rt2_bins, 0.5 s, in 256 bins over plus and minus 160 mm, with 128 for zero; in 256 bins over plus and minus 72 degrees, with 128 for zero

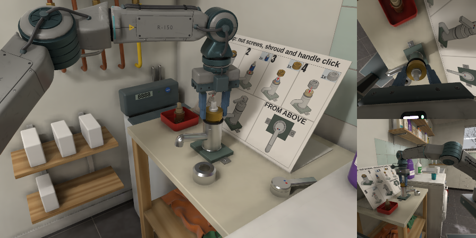R 669 -82 903, 1 0 -100, 80 -60 0, 49. Base. Camera 97 -405 1235, 70 54 -47, 61 -80 -1

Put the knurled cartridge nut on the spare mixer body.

0 128 128 128 129 128 77 165 128 128 128
